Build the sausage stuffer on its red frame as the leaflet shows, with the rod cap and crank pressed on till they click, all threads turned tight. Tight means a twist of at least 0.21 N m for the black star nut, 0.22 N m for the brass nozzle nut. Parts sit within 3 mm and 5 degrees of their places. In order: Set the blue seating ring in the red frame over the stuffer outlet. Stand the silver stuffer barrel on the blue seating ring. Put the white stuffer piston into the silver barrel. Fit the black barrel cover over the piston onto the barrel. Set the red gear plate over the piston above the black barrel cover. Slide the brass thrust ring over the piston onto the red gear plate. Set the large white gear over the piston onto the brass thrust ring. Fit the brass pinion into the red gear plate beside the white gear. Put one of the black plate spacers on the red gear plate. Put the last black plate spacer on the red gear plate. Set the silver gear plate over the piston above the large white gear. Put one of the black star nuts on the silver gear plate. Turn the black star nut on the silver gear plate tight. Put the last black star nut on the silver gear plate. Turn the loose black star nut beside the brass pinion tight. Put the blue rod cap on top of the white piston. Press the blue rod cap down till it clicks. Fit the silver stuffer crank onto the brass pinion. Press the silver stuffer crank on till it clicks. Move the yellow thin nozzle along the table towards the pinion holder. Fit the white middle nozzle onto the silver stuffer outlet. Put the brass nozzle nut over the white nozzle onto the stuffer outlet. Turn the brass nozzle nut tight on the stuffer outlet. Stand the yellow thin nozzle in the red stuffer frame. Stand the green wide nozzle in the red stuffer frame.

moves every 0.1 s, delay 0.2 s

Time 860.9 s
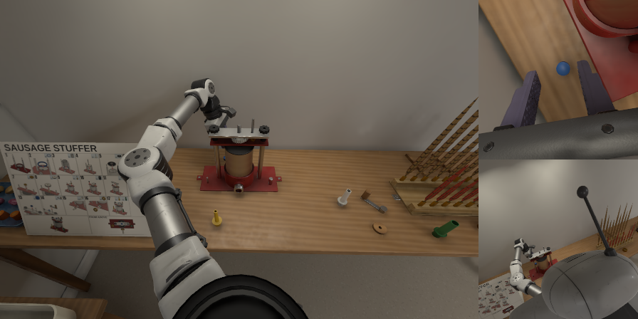C545 R488634405530595491472500404041e450582322

R500521500
R500513500
R500506500
hold
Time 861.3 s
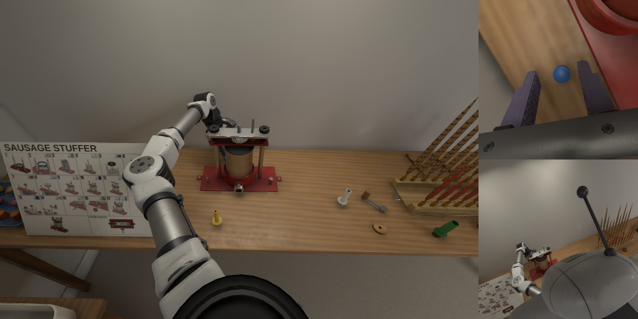C545 R488643405530595491472500404041e450586322

hold
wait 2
R499505500
R499511500
R499517500
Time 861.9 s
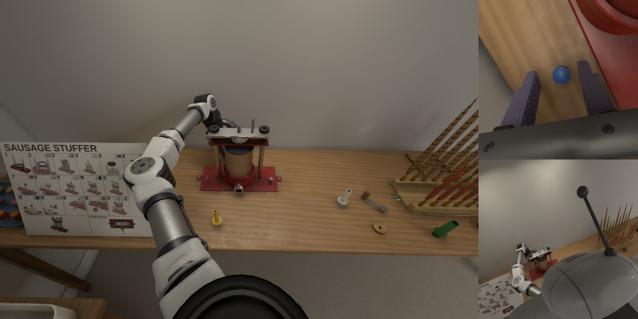C545 R488644405530595491472500404041e450587322

R499517501
R499514500
R500510500
R500505500
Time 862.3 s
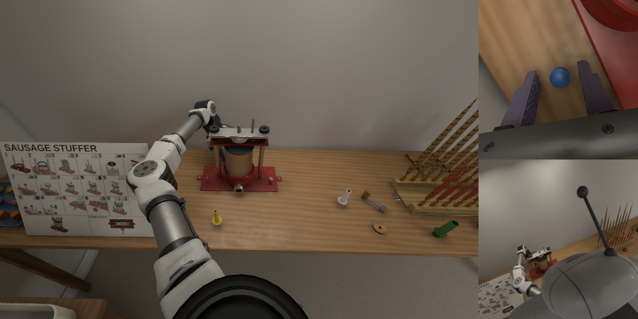C545 R488651405530595491472500404041e451590322

hold
hold
R500500500500500500460
hold
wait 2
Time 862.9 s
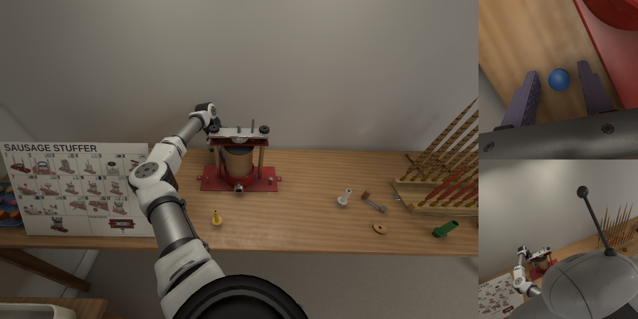C545 R488652405530595491472500404041e451591322

hold
hold
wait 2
R500494500
R500486500
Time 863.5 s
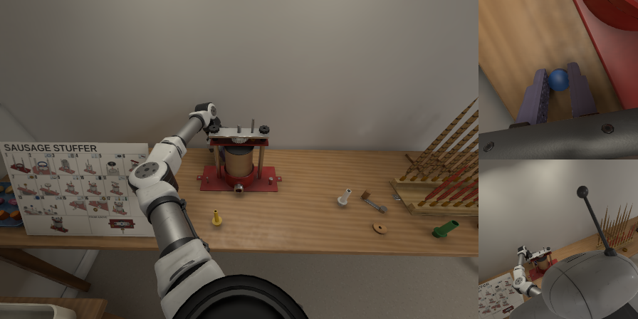C545 R488652405530595491472500404021e451591322

R500472500
R500461500
R499452500
R500448499
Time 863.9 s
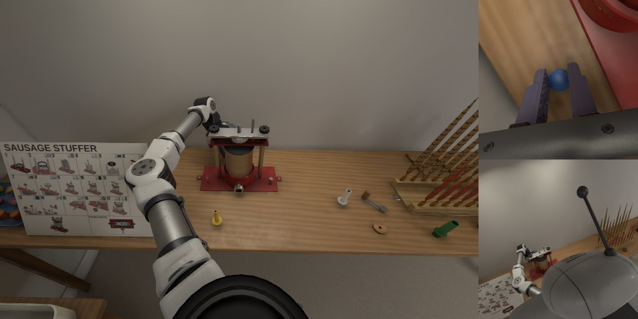C545 R488642406530595492472500404021e450586322

R501446497500501500500
R503446494500502500500
R505447489500503500500
R507448484499504500500
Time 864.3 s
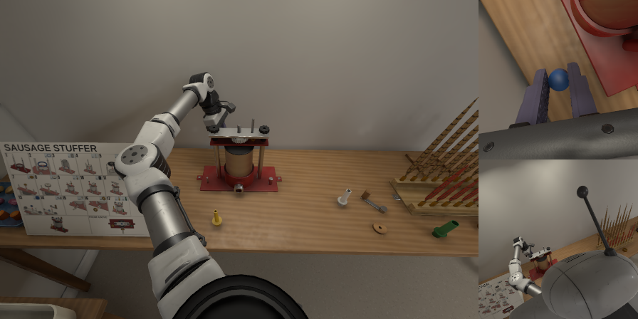C545 R488620404530595491471500404021e449575322

R510451478499506500500
R513454474500508500500
R515457470500509500500
R516459467499509500500e492470485
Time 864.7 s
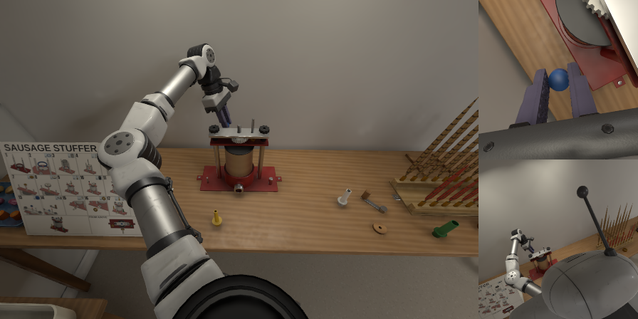C545 R492599396528595489463500407021e447565318

R515462467499509500500e494468486
R514466470499508499500
R511475477499506499500
R508485483499505499500
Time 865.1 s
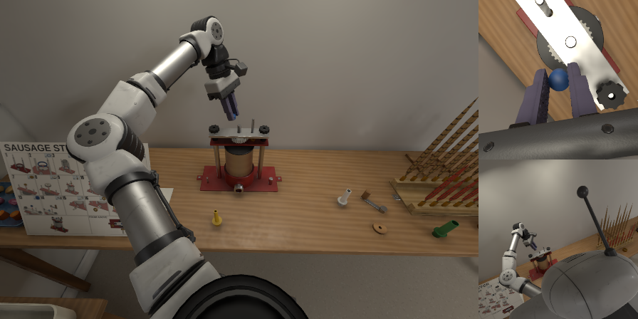C545 R499583383527595485452500412021e444554313

R505495490
R503502496500501500500
R501504499
hold
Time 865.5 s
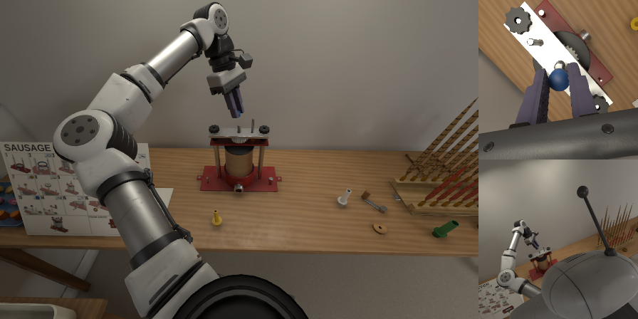C545 R501579378527595483448500414021e443552312

hold
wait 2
R502506500
R503512499
R504515499
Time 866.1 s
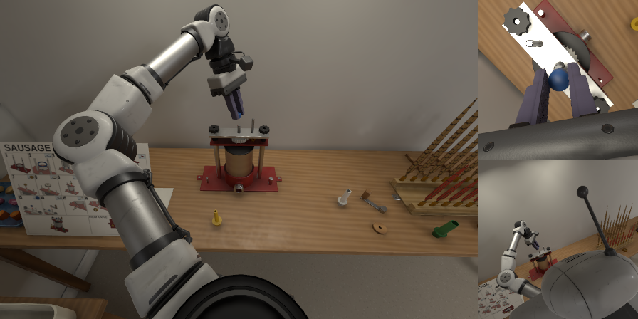C545 R501580378527595483448500414021e443553312

R503515499
R502513500
R501510500
R500508500
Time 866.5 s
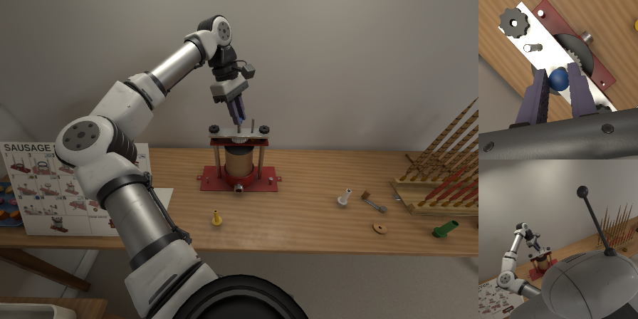C545 R503586377527595483448500414021e441556312

R500507500
hold
hold
R500505500
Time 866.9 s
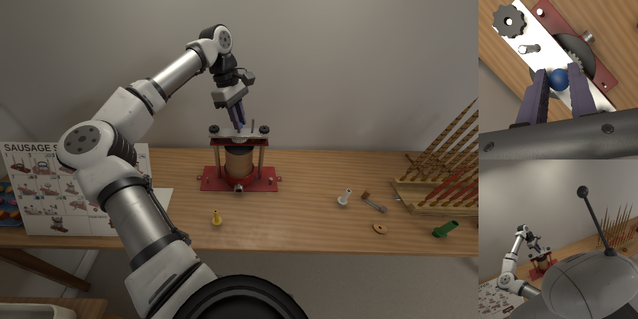C545 R503589377527595483448500414021e441557312

R500507500
R500509500
R500512500
hold
hold
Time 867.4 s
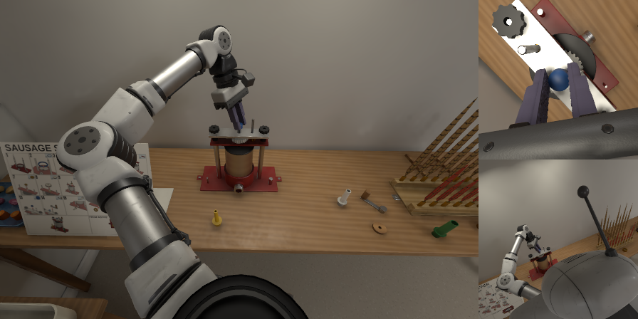C545 R503590377527595484448500414021e441558312

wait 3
R500507500
R500503500
R500499500
R500497500
